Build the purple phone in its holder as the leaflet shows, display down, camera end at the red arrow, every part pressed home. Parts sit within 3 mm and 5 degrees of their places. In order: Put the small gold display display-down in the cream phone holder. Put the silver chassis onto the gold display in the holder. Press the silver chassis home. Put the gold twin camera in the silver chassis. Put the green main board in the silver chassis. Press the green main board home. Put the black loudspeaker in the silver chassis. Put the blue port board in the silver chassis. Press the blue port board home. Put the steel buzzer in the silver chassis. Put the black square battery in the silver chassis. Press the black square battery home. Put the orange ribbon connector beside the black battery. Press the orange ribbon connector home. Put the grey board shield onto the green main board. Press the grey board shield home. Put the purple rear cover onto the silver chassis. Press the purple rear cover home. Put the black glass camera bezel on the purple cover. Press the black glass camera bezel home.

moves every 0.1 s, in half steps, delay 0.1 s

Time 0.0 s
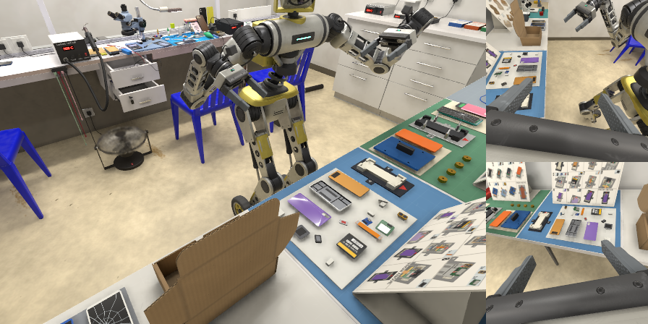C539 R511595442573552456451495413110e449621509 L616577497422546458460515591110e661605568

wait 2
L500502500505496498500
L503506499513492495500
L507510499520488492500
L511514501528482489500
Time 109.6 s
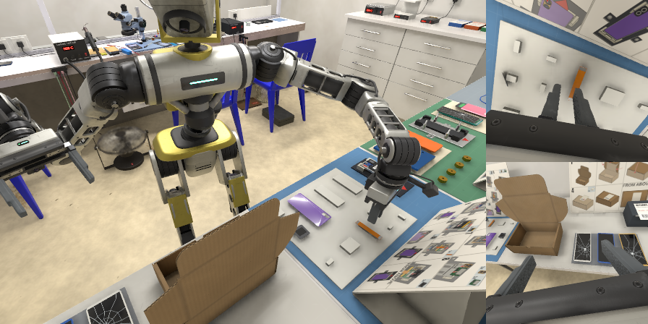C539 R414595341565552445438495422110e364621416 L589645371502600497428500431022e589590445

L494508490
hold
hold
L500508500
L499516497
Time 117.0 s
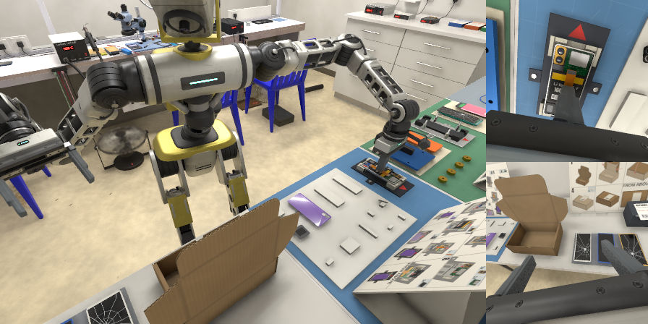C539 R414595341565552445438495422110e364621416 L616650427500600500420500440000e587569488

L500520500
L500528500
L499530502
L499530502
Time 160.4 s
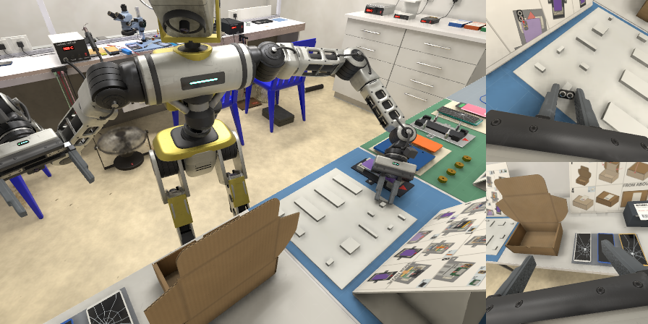C539 R414595341565552445438495422110e364621416 L606653393465565432410499544027e589578479

L500486500
L503470504505502498500
L508456511512508494500
L521454530526518484500
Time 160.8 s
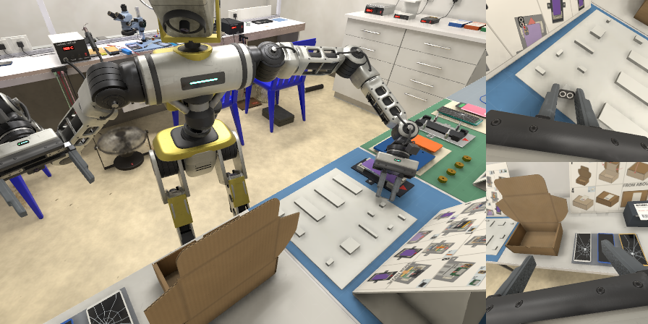C539 R414595341565552445438495422110e364621416 L606650393465566433411498545027e589576480

L535464548541528475500
L546480557546530469500
L547494558545532466500
L550504562542532463500
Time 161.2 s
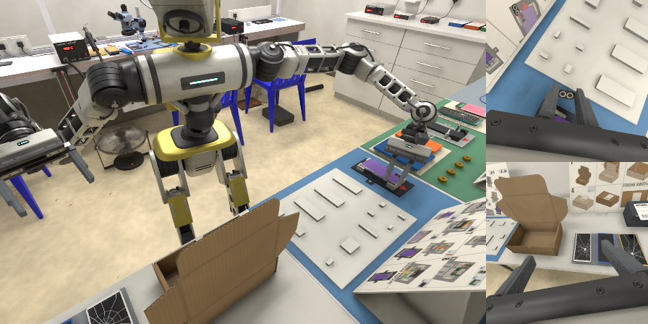C539 R414595341565552445438495422110e364621416 L614642404470587462421499561027e589574481

L551510560541532460500
L547518554536530462500
L543522545529526467500
L532524535518518476500
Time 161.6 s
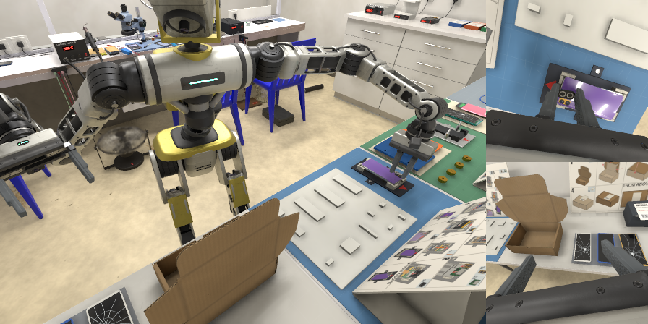C539 R414595341565552445438495422110e364621416 L625644415491599493436500577027e590574478

L519520520511512486500
L507512508505506494500
hold
L499502502
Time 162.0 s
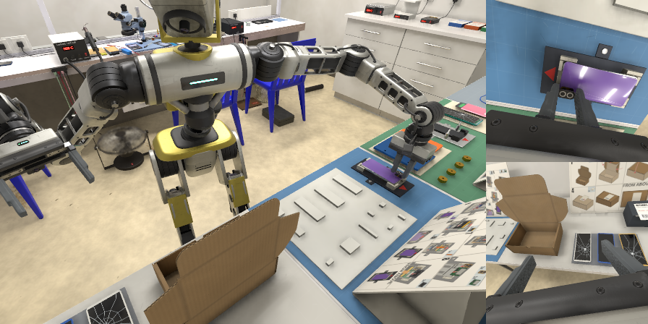C539 R414595341565552445438495422110e364621416 L628647419500600500442500582027e590574478

hold
hold
L498502499
L498504499
L500508500
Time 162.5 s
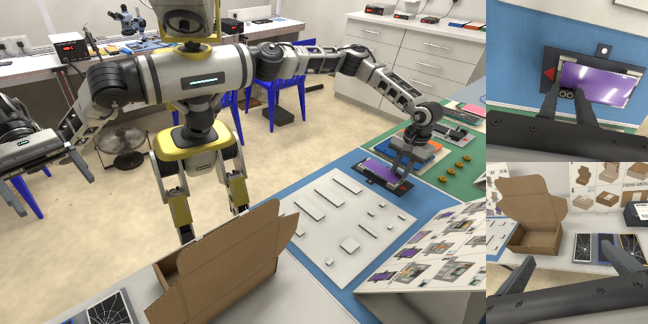C539 R414595341565552445438495422110e364621416 L628648419500600500442500582027e590574478

L500508500
L500506500
L500506500
hold
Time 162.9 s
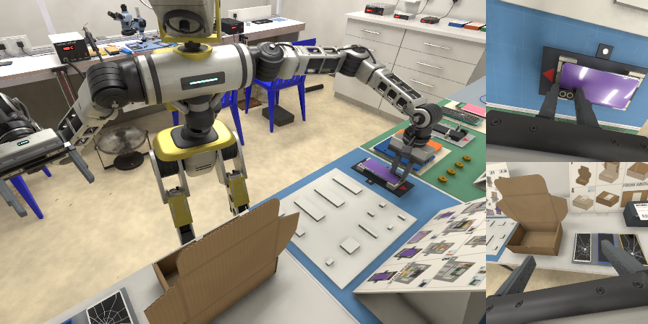C539 R414595341565552445438495422110e364621416 L628649419500600500442500582027e590575478

hold
L500502500
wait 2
L500502500501500498505
hold
